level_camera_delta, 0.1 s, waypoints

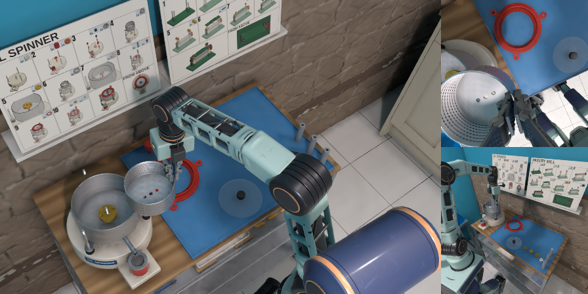R -55 1151 714, -1 100 -2, 91 1 40, 1. Base. Camera 1445, 5 82 57, 100 -6 0

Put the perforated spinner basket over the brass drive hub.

R446499497501497501499 B501500500
